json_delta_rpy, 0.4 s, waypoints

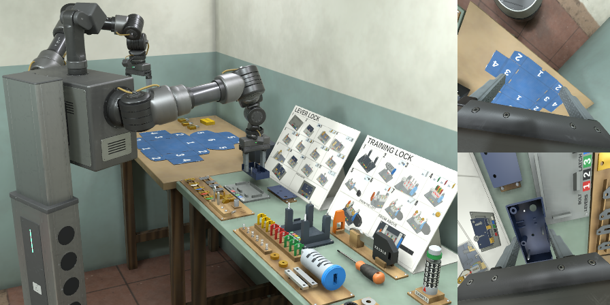R 619 -282 862, 1 0 -100, -90 43 -1, 58. L 561 293 1088, 0 0 -100, 0 100 0, 110. Base. Camera -1047 -1542 1609, 73 61 -31, 64 -77 0

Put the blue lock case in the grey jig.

{"right": {"position": {"x": -76.8, "y": -35.1, "z": -0.4}, "rotation": {"roll": 0.1, "pitch": 0.3, "yaw": 0.0}, "grip": 0.43}, "left": {"position": {"x": -0.2, "y": -0.3, "z": 0.2}, "rotation": {"roll": 0.0, "pitch": -0.1, "yaw": 0.0}}}
